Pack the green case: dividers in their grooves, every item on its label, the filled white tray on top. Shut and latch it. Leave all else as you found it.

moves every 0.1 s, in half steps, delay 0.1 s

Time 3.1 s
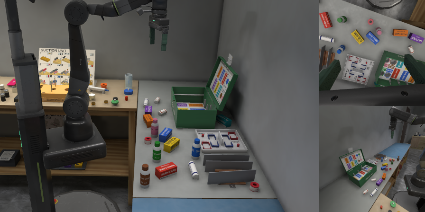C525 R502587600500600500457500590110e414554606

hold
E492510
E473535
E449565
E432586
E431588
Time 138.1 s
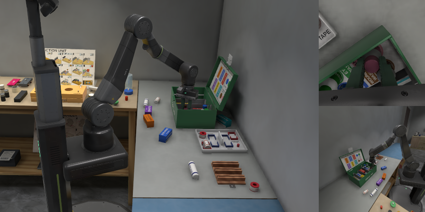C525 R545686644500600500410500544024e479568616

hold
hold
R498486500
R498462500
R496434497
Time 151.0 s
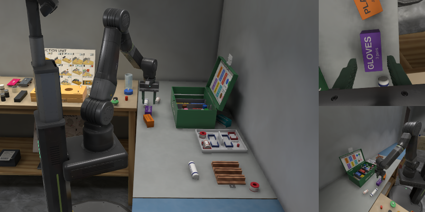C525 R493691675500600500400500501052e454564625

R500536498
R500534498500498500500
R498530498
R500524498
R500514498
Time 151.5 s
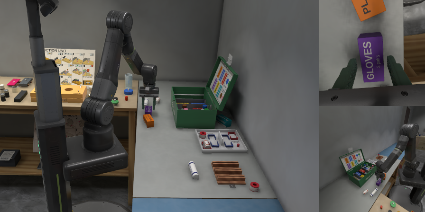C525 R493700675500600500400500500052e456567632

hold
hold
R498498498500500500484
hold
hold
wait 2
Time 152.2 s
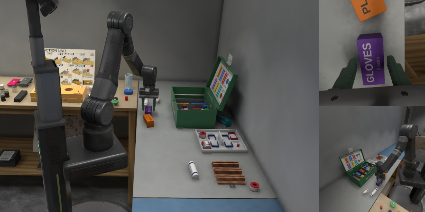C525 R493701675500600500400500500039e457568633

hold
hold
R500498498500500500496
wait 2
R498470498
R498438498
R500408498
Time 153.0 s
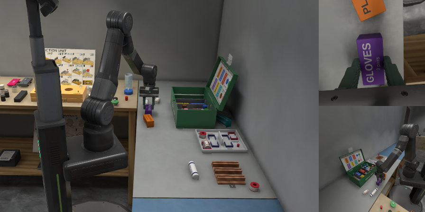C525 R493697675500600500400500500039e456567632

R502394498500502500500
R509394505500510500500
R520408515500520500500
R533438523500528500500
R542466528500536500500
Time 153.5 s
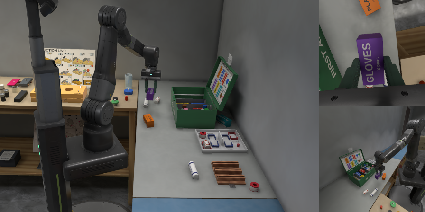C525 R496672677501600500401501511039e450560617

R544482533500538500500
R544486533500538500500
R544486531502538500500
R544486531502540500500
R544486531500540500500
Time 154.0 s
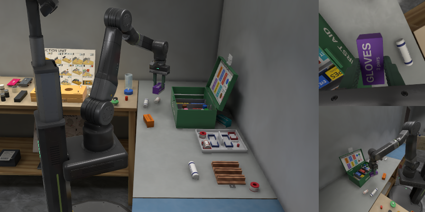C525 R509666687500600500412500548039e457564624

R544486531500538500500
R544484531500538500500
R544484531500538498500
R542486530500538498500
R542486530502538500500
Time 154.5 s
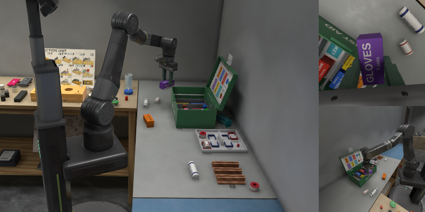C525 R521663695500600499435501576039e464569632

R544484531502538500500
R544484531500540500500
R542484530500540498500
R542486530500538498500
R542486528502538500500
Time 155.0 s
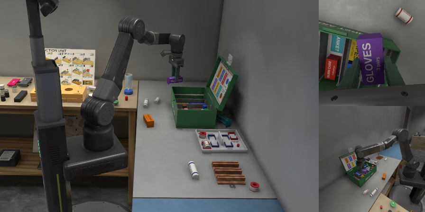C525 R532660704500600499463501593039e470575638

R542492528502538500500
R539516526500534500500
R533546523500530500500
R520580513500518500500
R506596503
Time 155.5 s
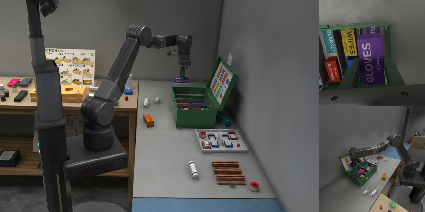C525 R542665711499600499493501600039e478585646

R498584498
R499558496
R499528496
hold
R498498498
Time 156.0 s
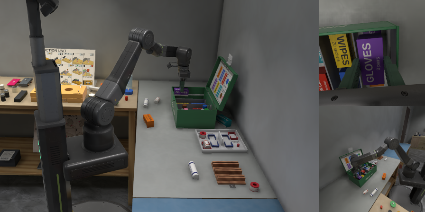C525 R543682711500600500494500600039e481590650

hold
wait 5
R498522498
R496546497
R498562498
R498562498502500498500
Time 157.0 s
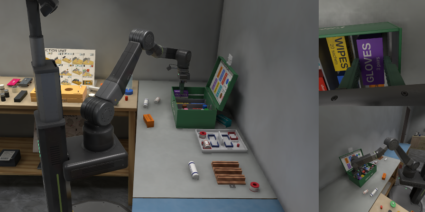C525 R542689711500600499494501600039e482593652

R499552496
R498534498500500500510
R500516498500500500504
hold
hold
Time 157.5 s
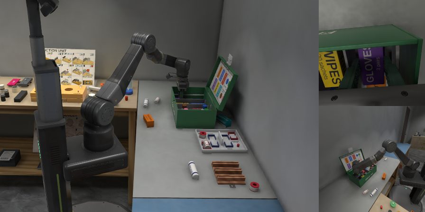C525 R542699711500600500494500600039e484596655

hold
R498498498
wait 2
R498472498
R498440498
R498410498500498500500
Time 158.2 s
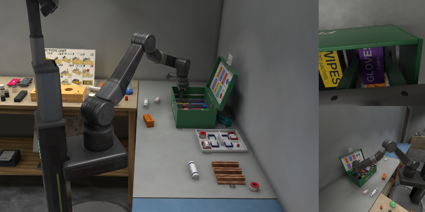C525 R542698711500600500494500600043e483595654

R492402497500494500496
R476420497500482500500
R460448496500470500500
R452476497500464500500
R452492495500462500500
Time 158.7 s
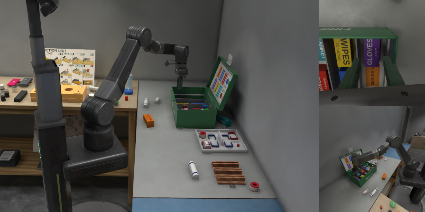C525 R536677711500600500478500598039e476584648

R452498495500462500500
R450498495500464500500
R450498495500464500500
R450498495500462500500
R452498495500462500500
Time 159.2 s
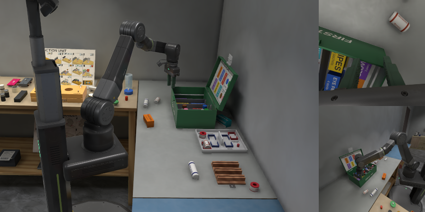C525 R523676710500600500446500584039e468579645

R452498495500462500500
R452498495500464502500
R450498495500464502500
R452498495500462500500
R450498495500462500500
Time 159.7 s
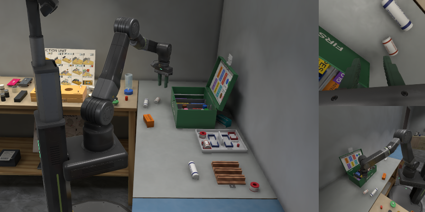C525 R512676710500600500423500563039e463575643

R450498495500464500500
R452498497500464500500
R452498495500462500500
R450498495500462500500
R452504495500464500500
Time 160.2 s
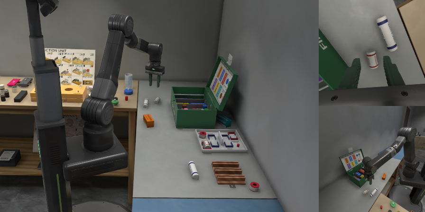C525 R499676709500600500405500533039e456572640

R454516495500464500500
R464546497500472500500
R474572496500482500500
R488574496500490502500
R496554497
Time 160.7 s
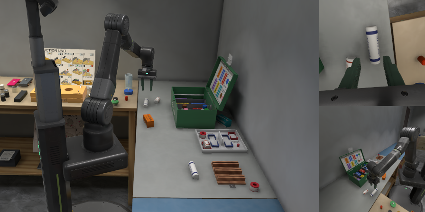C525 R488686708501600500400501505039e452573643

R500528498
hold
hold
hold
R498520498
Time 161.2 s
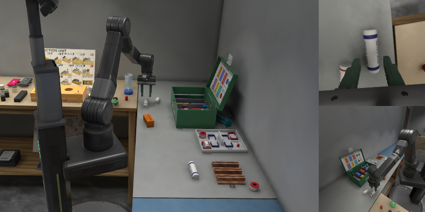C525 R488693708500600500400500504039e454575646

R496540497
R498548500
R498544498
R500540498
R500532498502498498500
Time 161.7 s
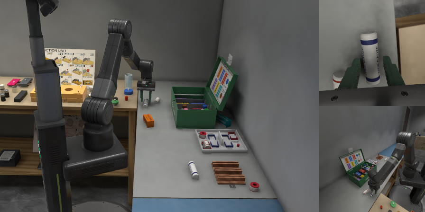C525 R488704708500600499400500504039e455579651

R500518498
R498506498500500500500
hold
R498498498500500500477
hold
hold
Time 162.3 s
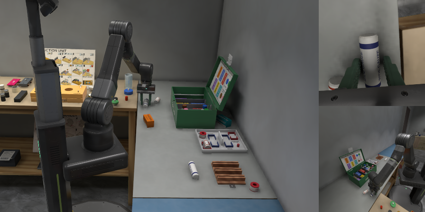C525 R488708708500600500400500503039e455582654

R500498498
hold
hold
hold
hold
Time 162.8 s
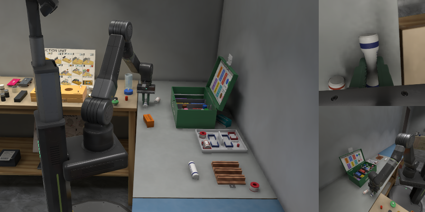C525 R488708708500600500400500503016e455582654

R498470498
R498438498
R500410498
R501396496
R508390489
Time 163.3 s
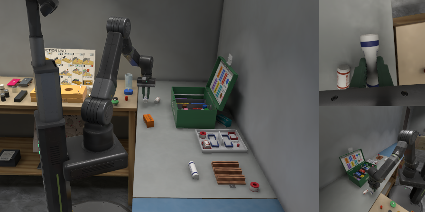C525 R488694708500600500400500503016e454576648

R520394477
R541414457
R558440436500498500500
R570470421
R573488418500498500500
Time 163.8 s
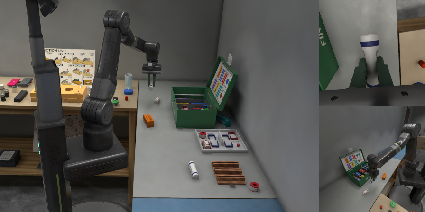C525 R498672698500600500400500502016e453567632

R575496416
R577498416498498500500
R577500414
R577500416500498500500
R575498416500498498500
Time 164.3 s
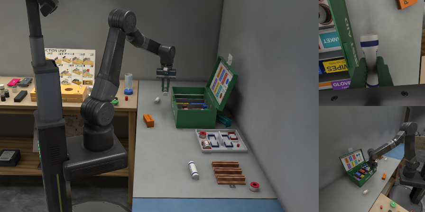C525 R520671674499600500400499500016e462564621

R575498416500498498500
R575498416
R575498416498498500500
R575500416498496500500
R575500416
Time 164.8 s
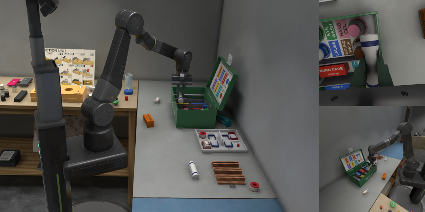C525 R541671651499600500400499498016e471564614

R575498416500498498500
R575498416
R575498416
R575500416498498500500
R571510415
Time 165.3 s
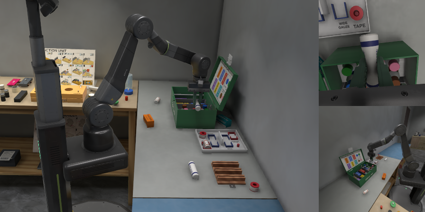C525 R562671629500600500400500496016e483568608

R567524417500498498500
R558542420500498498500
R548558422
R536574431498498500500
R527580441
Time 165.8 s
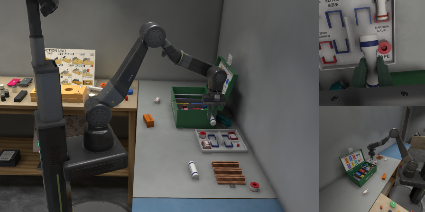C525 R576682610500600500400500495016e496574603

R514570460
R505550479
R499524494
hold
R498498500
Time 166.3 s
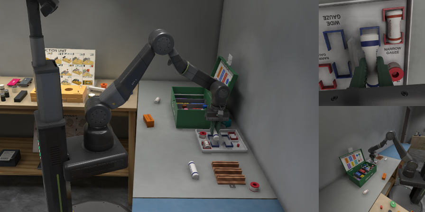C525 R579696602500600500400500494016e505581601

hold
hold
hold
R498498502
R497498504
hold
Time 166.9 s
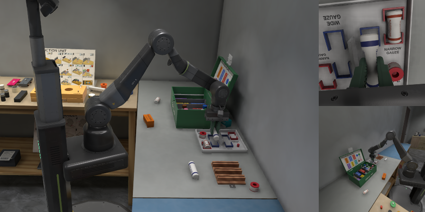C525 R579696602500600500400500494016e505581601

hold
hold
R498514500
R498530500
R498538500
R498534500
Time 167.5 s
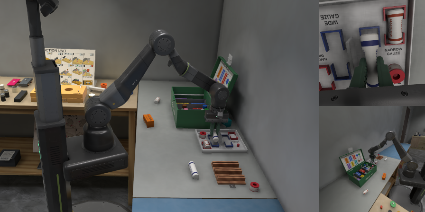C525 R579700603500600500400500494016e508583602

R496528499
R498520500500500498513
R498510500
hold
hold
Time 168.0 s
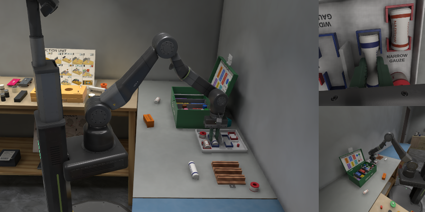C525 R579706602500600500400500494016e510585602

hold
R498500502
hold
hold
hold
R498470500
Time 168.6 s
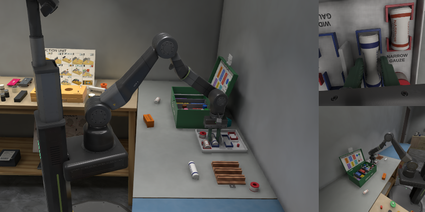C525 R579706603500600500400500494029e510585602

R498442498
R501414492500502500500
R505408482500508500519
R513434455500520500500
R520470432500532500500
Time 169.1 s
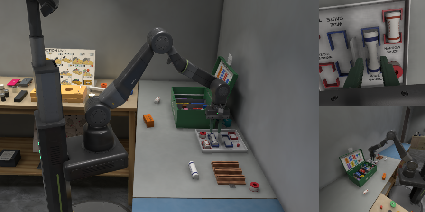C525 R579691601501600500400501497029e503579600

R524494421500536502500
R524500419500536500500
R522502418500538500500
R522502418500538500500
R524504421500536500500
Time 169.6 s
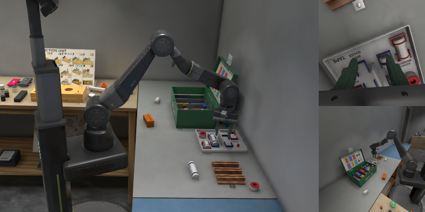C525 R586687581500600500404500528048e507581590

R524504421500536500500
R524504421500538500500
R522502420498538500500
R522502420498536498500
R522502420500536498500
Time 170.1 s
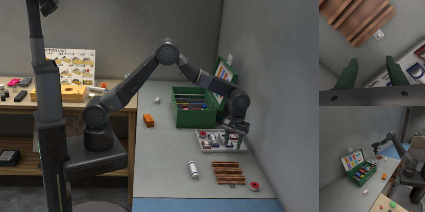C525 R593689559499600500420499560048e513587579

R524502419500538500500
R524502421500538500500
R524504421498536500500
R522504420498536500500
R522502420500536500500
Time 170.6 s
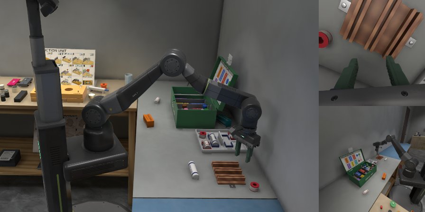C525 R599690537500600500445500583048e520596568

R522502420500536498500
R524502423500536498500
R521504428498534500500
R514512447498524500500
R508520471500514500500
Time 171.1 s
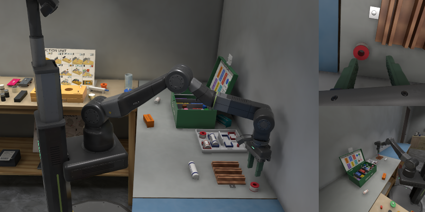C525 R606691516500600500475500597048e526609557

R502514488
R498504498500502500500
R498496502
hold
R498502502
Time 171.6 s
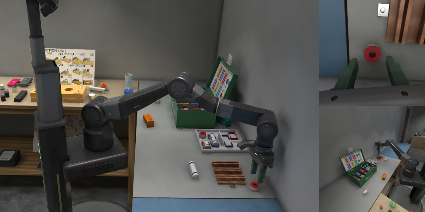C525 R607694512500600500482500598048e528614554

R498516502
R500532502
R500540502
R498540502
R498534502
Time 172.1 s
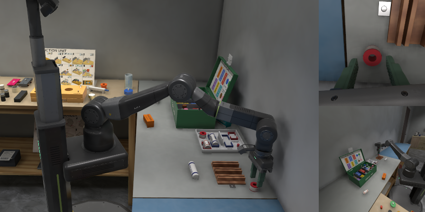C525 R608700512499600500482500598048e529616554

R498526500
R498516502
hold
hold
R498496500498500498483
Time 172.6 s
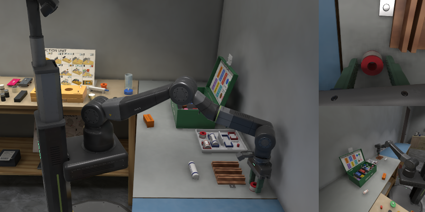C525 R608707512499600500482500598048e530619554

hold
R498496502500500500500
R498498502
hold
hold
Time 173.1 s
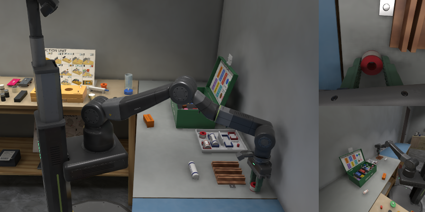C525 R608707512500600500482500598035e530618554

R496498499500500500495
hold
R498498502
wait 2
R498472500
R498444502
R495414505
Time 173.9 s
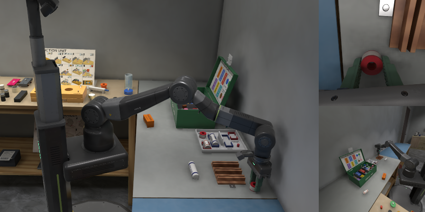C525 R608705512500600500482500598035e530618554

R491406517500502500500
R485430550500508500500
R476464583500512500500
R471488601500514500500
R469496603500516500500
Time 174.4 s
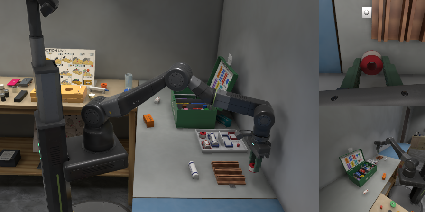C525 R605687522500600500487500599035e524604560

R469502603500516500500
R468502605502516500500
R468502605502514500500
R469502603500514500500
R468502605500516500500
